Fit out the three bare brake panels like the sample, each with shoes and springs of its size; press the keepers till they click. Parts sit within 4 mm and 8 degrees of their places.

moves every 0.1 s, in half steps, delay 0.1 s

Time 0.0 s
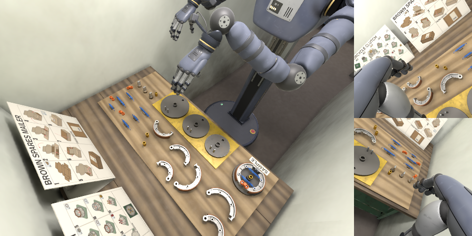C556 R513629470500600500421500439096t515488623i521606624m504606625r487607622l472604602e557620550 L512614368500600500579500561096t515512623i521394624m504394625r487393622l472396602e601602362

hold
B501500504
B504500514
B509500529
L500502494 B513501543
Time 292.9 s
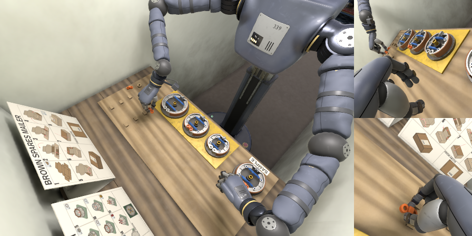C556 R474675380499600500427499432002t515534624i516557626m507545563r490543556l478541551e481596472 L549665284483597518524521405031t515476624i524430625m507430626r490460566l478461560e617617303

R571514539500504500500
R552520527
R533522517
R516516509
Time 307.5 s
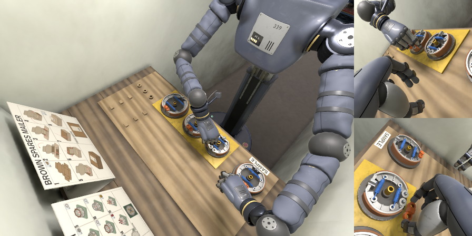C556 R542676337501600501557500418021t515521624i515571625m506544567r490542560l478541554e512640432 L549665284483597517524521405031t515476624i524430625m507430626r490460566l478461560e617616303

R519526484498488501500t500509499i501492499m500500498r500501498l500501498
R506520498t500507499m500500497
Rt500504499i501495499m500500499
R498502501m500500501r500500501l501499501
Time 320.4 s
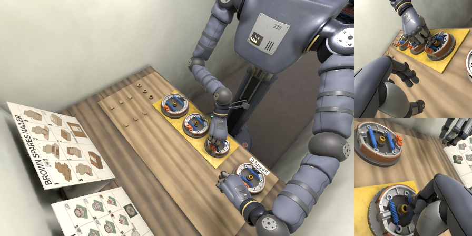C556 R553682339500600496492496400000t521544581i517550625m506543574r490540567l477539560e531654440 L549665284483597517524521405031t515476624i524430625m507430626r490460566l478461560e617617303

Ri500498499
R502498499i501495499
hold
Ri500498499
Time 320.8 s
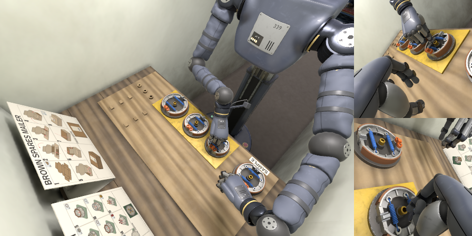C556 R554681339500600496493496400000t521544581i517549625m506543574r490540567l477539560e531653439 L549664284483597517524521405031t515476624i524430625m507430626r490460566l478461560e617616303

Ri500499500
R503502503500498500500
R506506504i500499500
R503508503i500499500
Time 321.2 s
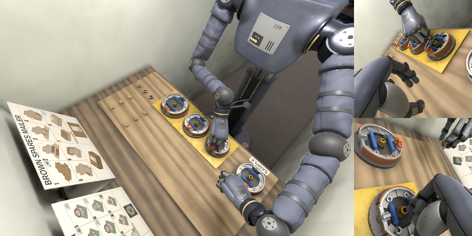C556 R554681339500600496493496400000t521544581i517548625m506543574r490540567l477539560e531653439 L549665284483597517524521405031t515476624i524430625m507430626r490460566l478461560e617616303

R501510502
R498510501i500501500
R497510499
R496512500
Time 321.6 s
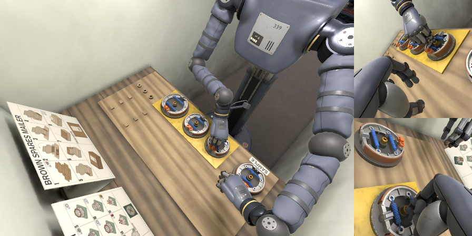C556 R554683339500600496493496400000t521544580i518546624m506543574r490540567l477539560e532654440 L549665284483597517524521405031t515476624i524430625m507430626r490460566l478461560e617616303

R496516501i500502501
R495520504i499505502
R496522506
R495528509i499504501
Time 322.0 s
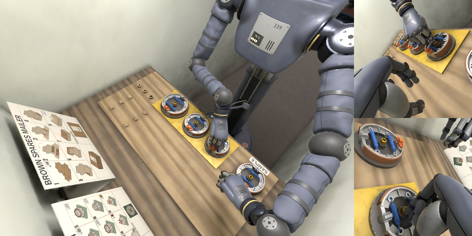C556 R554683339500600495494495400000t521544580i518544623m506543574r490540567l477539560e531654440 L549664284483597517524521405031t515476624i524430625m507430626r490460566l478461560e617616303

R495530509i499505502
R495532509i499504501
Ri499505502
hold
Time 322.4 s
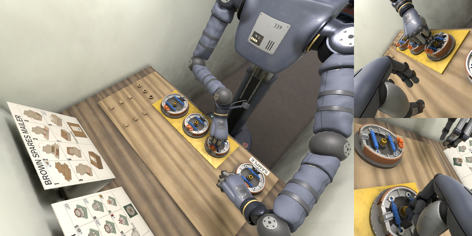C556 R554683339501600494494494400000t521544580i518544623m506543574r490540567l477539560e531654441 L550664285483597517524521405031t515476624i524430625m507430626r490460566l478461560e617616303

Ri499506502
hold
Ri499507502
R494528507
R494520507
R496510506i498511503
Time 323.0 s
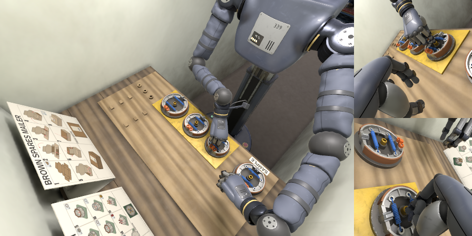C556 R554683339501600494494494400000t521544580i518545623m506543574r490540567l477539560e531654441 L550664285483597517524521405031t515476624i524430625m507430626r490460566l478461560e617616303

R498498505i498508502
R500486504i498508502e491496495
R491474506i498508502
R475468514i500502501
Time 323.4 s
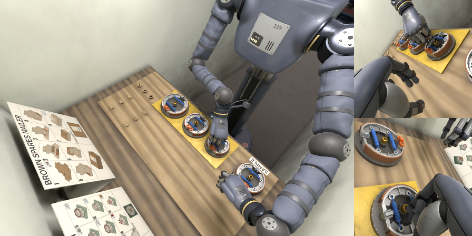C556 R554682340500600496493496400000t521544581i517549625m506543574r490540567l477539560e531654440 L549665284483597517524521405031t515476624i524430625m507430626r490460566l478461560e617617303

R449474529i500498500
R423488543
R406496550
R402498552
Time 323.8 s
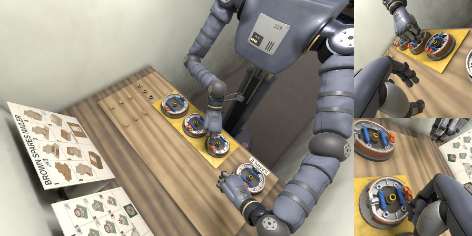C556 R544677346500600496493496400000t521544581i517548625m506543574r490540567l477539560e524652446 L549665284483597517524521405031t515476624i524430625m507430626r490460566l478461560e617617303

R411500548
R424502543i500501500
R443504531
R462510519
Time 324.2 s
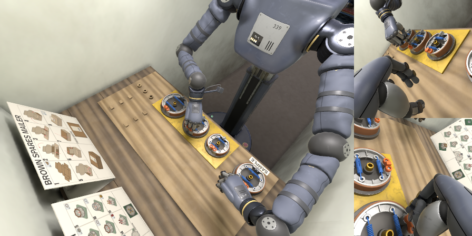C556 R525676356500600496493496400000t521544580i517547624m506543574r490540567l477539560e514647460 L549665284483597517524521405031t515476624i524430625m507430626r490460566l478461560e617617303

R480514510
R494516502i500502501
R498518501
R496520500
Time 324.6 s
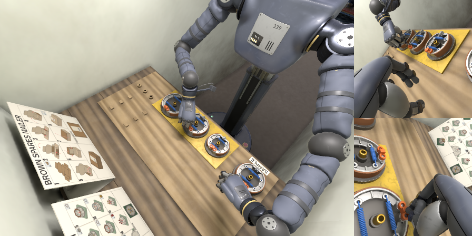C556 R520679359500600496493496400000t521544580i518546624m506543574r490540567l477539560e512646463 L549665284483597517524521405031t515476624i524430625m507430626r490460566l478461560e617617303

R493528505i499503501
R495536509
R494542511i499505502
R493544514i499506502
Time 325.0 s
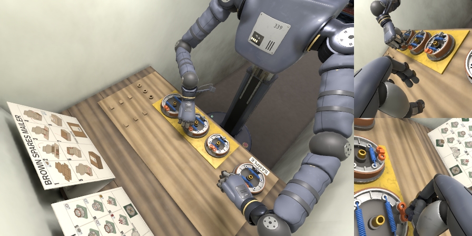C556 R520679358500600494494494400000t521544580i518543623m506543574r490540567l477539560e513646464 L550664284483597517524521405031t515476624i524430625m507430626r490460566l478461560e617616303

hold
R494542513
R495528509
R497514503i498507502
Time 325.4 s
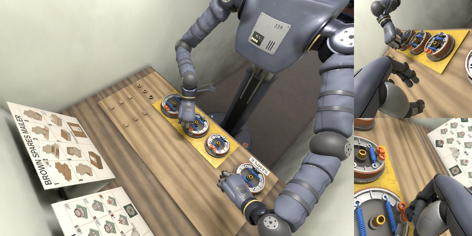C556 R520680359500600493494493400000t521543580i518544623m506543574r490540567l477539560e513646464 L550664285483597517524521405031t515476624i524430625m507430626r490460566l478461560e617617303

R501502502i498507502
R503490503i498507502
R511484511i498508502
R523482519i499504501
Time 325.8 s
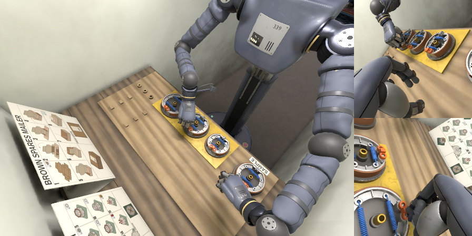C556 R520679359500600496493497400000t521544581i517547624m506543574r490540567l477539560e512646464 L549665284483597517524521405031t515476624i524430625m507430626r490460566l478461560e617617303

R537492533i500501500
R545500538
R536512531
R521520520i500502501
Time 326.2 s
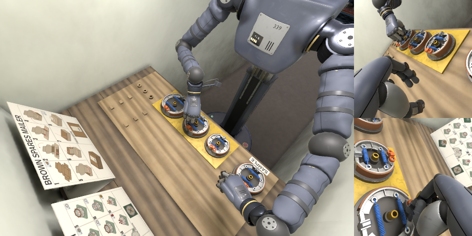C556 R527677365500600496493496400000t521544580i517547624m506543574r490540567l477539560e514647468 L549665284483597517524521405031t515476624i524430625m507430626r490460566l478461560e617617303

R507516508i500502501
R503506501
hold
hold
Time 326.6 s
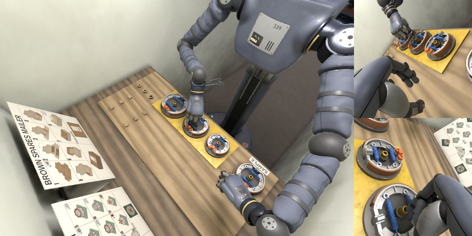C556 R530680368500600496493496400000t521544581i518548625m506543574r490540567l477539560e516647471 L549665284483597517524521405031t515476624i524430625m507430626r490460566l478461560e617617303

R500506500
R499510498
R497510499
R498510501
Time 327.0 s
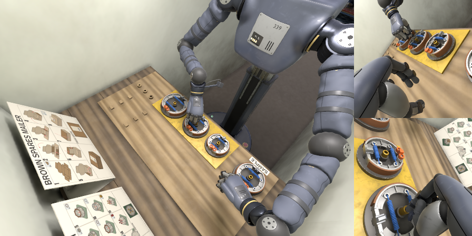C556 R530681367500600496493496400000t521544581i518548625m506543574r490540567l477539560e517648471 L549665284483597517524521405031t515476624i524430625m507430626r490460566l478461560e617617303

R496512501
R497514503i499501500
R496518506
R496522506
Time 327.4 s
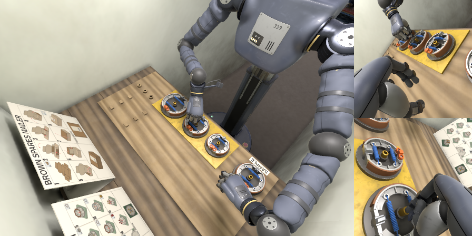C556 R530681367500600495494495400000t521544581i517547624m506543574r490540567l477539560e517648471 L549664284483597517524521405031t515476624i524430625m507430626r490460566l478461560e617617303

R495526509
R495528510i499503501
R494530511
R494532511
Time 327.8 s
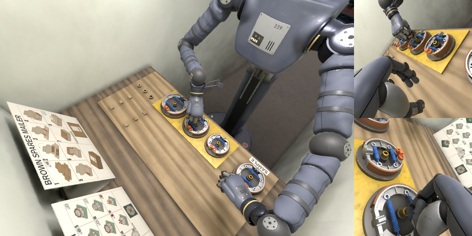C556 R530681367500600494494494400000t521544581i518545623m506543574r490540567l477539560e517648472 L550664284483597517524521405031t515476624i524430625m507430626r490460566l478461560e617617303

R492536512
R492538512
R492538512
R490538513i499506502
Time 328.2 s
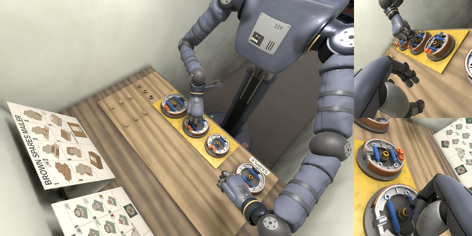C556 R530682367501600493494493400000t521544581i518544623m506543574r490540567l477539560e517648472 L550664284483597517524521405031t515476624i524430625m507430626r490460566l478461560e617617303

Ri498507502
hold
R490536513508502503500i498509503
Ri498511504
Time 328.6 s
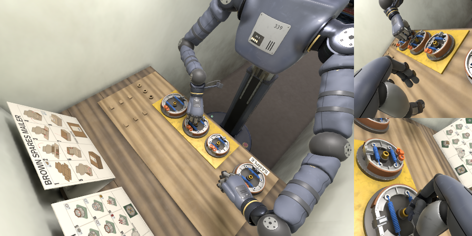C556 R530682367501600494494494400000t521544581i518543622m506543574r490540567l477539560e517648472 L550665284483597517524521405031t515476624i524430625m507430626r490460566l478461560e617617303

Ri498511504
R492532512i498510504
R493520509i498509503
R495508509i499504502
R497498508i498507503
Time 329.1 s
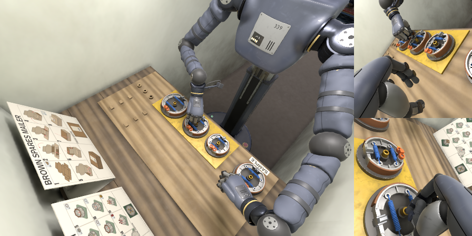C556 R530682367500600495493495400000t521544581i518545622m506543574r490540567l477539560e517648472 L550664284483597517524521405031t515476624i524430625m507430626r490460566l478461560e617617303

R498492507i500500501
R501490502i499502501
R500490496i500497499
Ri500499500
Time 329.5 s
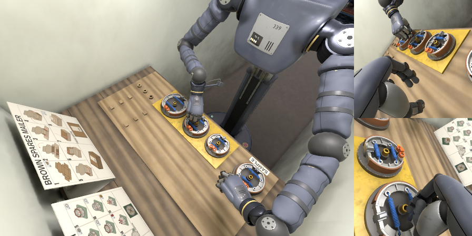C556 R530681369499600497493497400000t521544581i517548624m506543574r490540567l477539560e517648472 L549665284483597517524521405031t515476624i524430625m507430626r490460566l478461560e617617303

Ri500500501
hold
hold
R501502497
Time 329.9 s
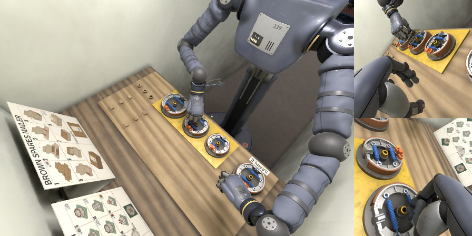C556 R530680368499600497493497400000t521544581i517547624m506543574r490540567l477539560e517648471 L549665284483597517524521405031t515476624i524430625m507430626r490460566l478461560e617617303

R502504495499498498500
R500508496
R499510498
R499510503
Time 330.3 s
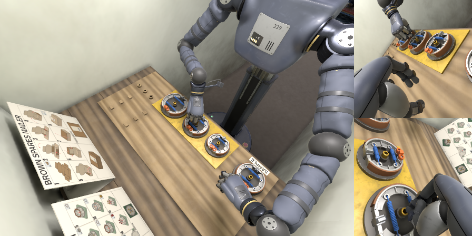C556 R530681367500600496494496400000t521544581i517547624m506543574r490540567l477539560e517648471 L549665284483597517524521405031t515476624i524430625m507430626r490460566l478461560e617617303

R497510503
R495512504
R495516504
R493520505
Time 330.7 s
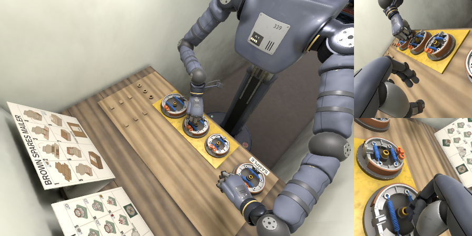C556 R530682367500600495494495400000t521544580i518547624m506543574r490540567l477539560e517648471 L549664284483597517524521405031t515476624i524430625m507430626r490460566l478461560e617617303

R494524507i499503501
R493526509i499503501
R494530511
R494534511i499504501
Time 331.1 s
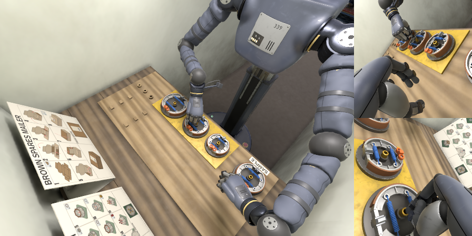C556 R530682367500600494494494400000t521544580i517546624m506543574r490540567l477539560e517648472 L550664284483597517524521405031t515476624i524430625m507430626r490460566l478461560e617617303

R495536510
hold
R496534512i499503501
Ri499504501
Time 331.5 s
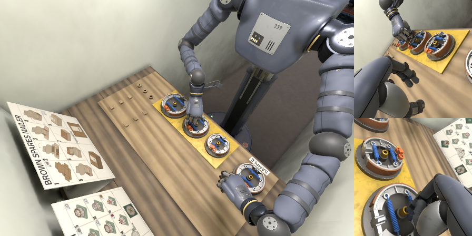C556 R529682367500600493494493400000t521544580i517548624m506543574r490540567l477539560e517648472 L550664284483597517524521405031t515476624i524430625m507430626r490460566l478461560e617617303

hold
Ri499503501
hold
R495532510
R497524508i500501500
R497512503
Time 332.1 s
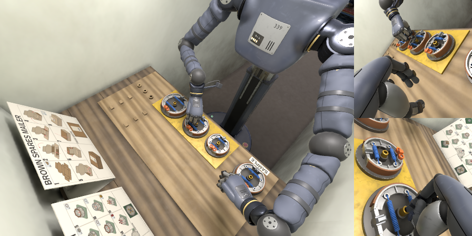C556 R529682367500600493494493400000t521544581i517550625m506543574r490540567l477539560e517648472 L550664284483597517524521405031t515476624i524430625m507430626r490460566l478461560e617617303

R496504500
R497496499i500496499
R501492502i500498499
R505490502
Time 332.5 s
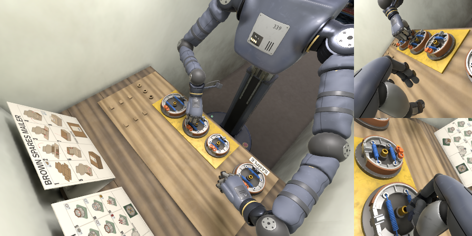C556 R529681367500600496494496400000t521544581i517549625m506543574r490540567l477539560e517648471 L549665284483597517524521405031t515476624i524430625m507430626r490460566l478461560e617617303

hold
hold
hold
R500502500500502500500i500502501
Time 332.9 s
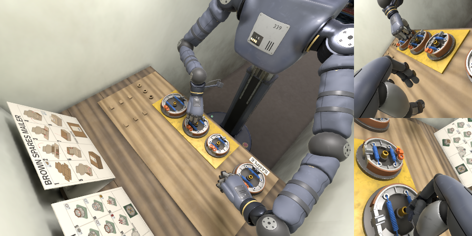C556 R530681367500600496494496400000t521544580i518546624m506543574r490540567l477539560e517648471 L549664284483597517524521405031t515476624i524430625m507430626r490460566l478461560e617617303

R500504500
R500508500
R500510500
R498510501
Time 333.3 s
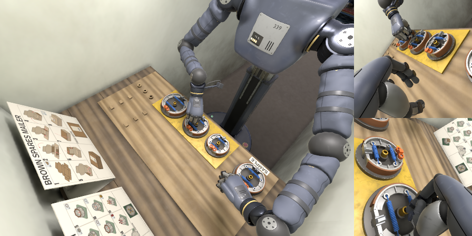C556 R530682367500600496493496400000t521544581i518548624m506543574r490540567l477539560e517648471 L549665284483597517524521405031t515476624i524430625m507430626r490460566l478461560e617617303

R498508501
R498510505e495496504
R497514508i499501500
R497516508503500501500
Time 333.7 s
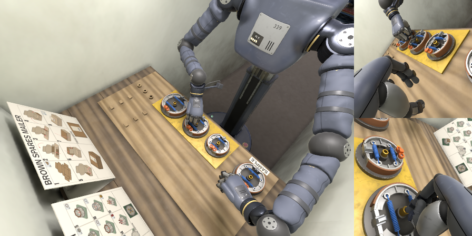C556 R530682367500600495493495400000t521544581i518547624m506543574r490540567l477539560e517648471 L549665284483597517524521405031t515476624i524430625m507430626r490460566l478461560e617617303

R497520508i499501500
R497522508i499503501
R495526510i499503501
R495530510
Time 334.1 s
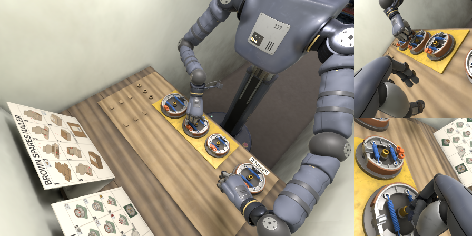C556 R530682367500600495493495400000t521544580i517547624m506543574r490540567l477539560e517648472 L550664284483597517524521405031t515476624i524430625m507430626r490460566l478461560e617617303

R495532510
R495534509i499503501
hold
Ri499504501
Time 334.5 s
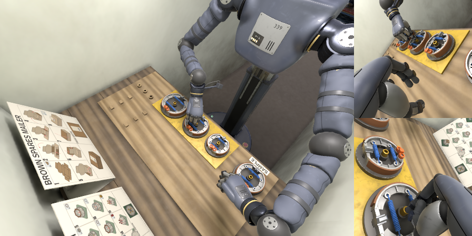C556 R530683367500600494493494400000t521544580i517546624m506543574r490540567l477539560e517648472 L550664284483597517524521405031t515476624i524430625m507430626r490460566l478461560e617617303

hold
hold
R494520507i499504501
R495510504
R496500501
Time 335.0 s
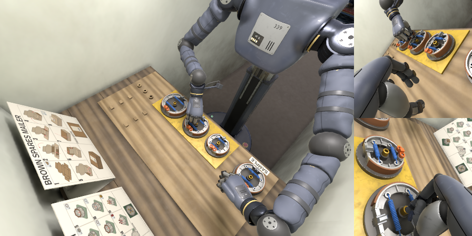C556 R530683367500600495493495400000t521544580i517547624m506543574r490540567l477539560e517648472 L550665284483597517524521405031t515476624i524430625m507430626r490460566l478461560e617617303

R497488499i499504501
R493474503
R482466509i500502501
R456474524i500501500
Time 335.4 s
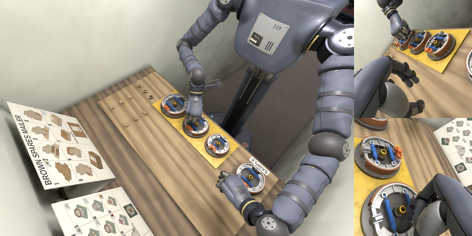C556 R528679368500600497493497400000t521544580i517547624m506543574r490540567l477539560e516647471 L549665284483597517524521405031t515476624i524430625m507430626r490460566l478461560e617617303

R433484537
R419494545
R413498547
R411500548
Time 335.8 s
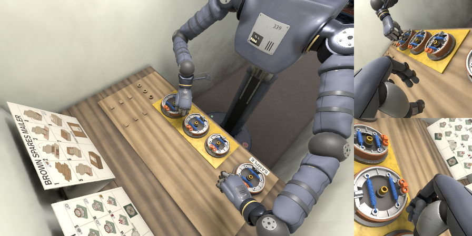C556 R514676376500600497493497400000t521544581i517548624m506543574r490540567l477539560e509640479 L549665284483597517524521405031t515476624i524430625m507430626r490460566l478461560e617617303

R415500546
R422500542
R433502537
R449506529
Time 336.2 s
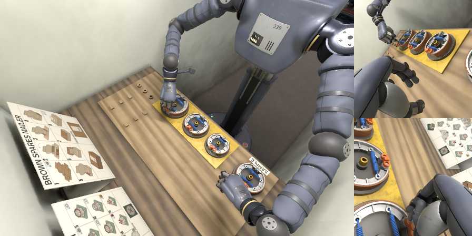C556 R496676386500600497493497400000t521544581i517548624m506543574r490540567l477539560e504630490 L549665284483597517524521405031t515476624i524430625m507430626r490460566l478461560e617617303

R469510519
R486512508
R494516502
R499518503
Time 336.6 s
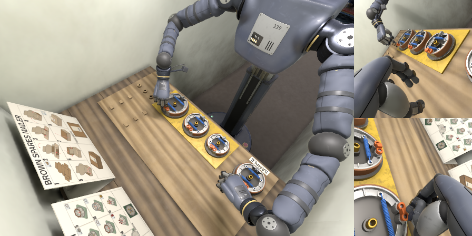C556 R490678389500600497493497400000t521544581i517548624m506543574r490540567l477539560e503627493 L549665284483597517524521405031t515476624i524430625m507430626r490460566l478461560e617617303

R498520505i499503501
R497528510
R496536512
R495540515i499504502
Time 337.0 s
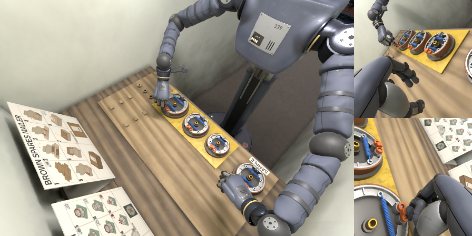C556 R490679389499600495493495400000t521544581i518546623m506543574r490540567l477539560e503627493 L550664284483597517524521405031t515476624i524430625m507430626r490460566l478461560e617617303

R496542517
R496544517i499504502
R495542515i499504501
R495528510
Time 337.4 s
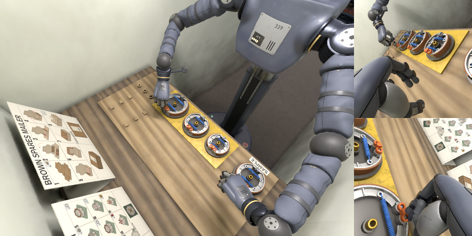C556 R490679389499600493493493400000t521544580i518545623m506543574r490540567l477539560e503627494 L550664284483597517524521405031t515476624i524430625m507430626r490460566l478461560e617617303

R498512505i499503501
R501500502
R503490501i500503501
R514484509i499504501
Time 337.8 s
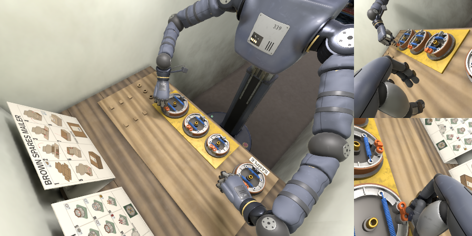C556 R490679389500600496493496400000t521544580i517547624m506543574r490540567l477539560e503627494 L549665284483597517524521405031t515476624i524430625m507430626r490460566l478461560e617617303

R528482523i500502501
R545492538
R553504546i500501500
R543520537
